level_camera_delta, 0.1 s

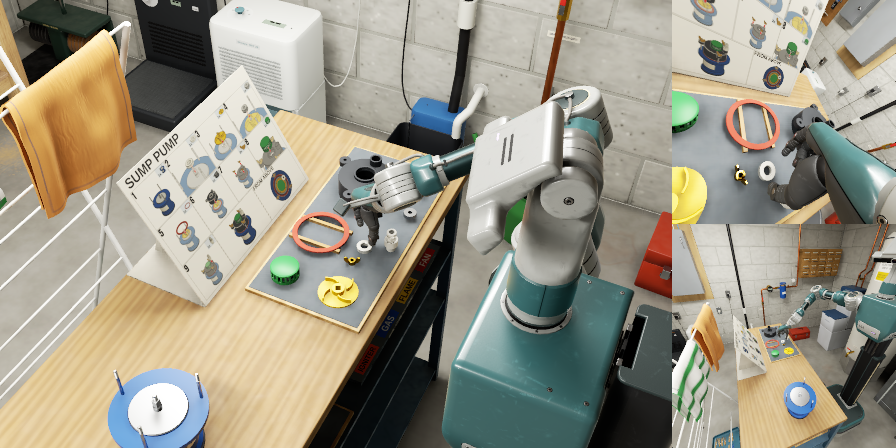R 48 1129 1141, 1 100 0, -38 0 92, 27, tips 15 18 125, 15 76 125, 6 44 74, -10 41 66, -21 39 60. Base. Camera 1194, -1 70 72, 100 1 0

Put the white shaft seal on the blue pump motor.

R501520500500500500501t500500500i500500500m500500500r500500500l501500500 B500500500
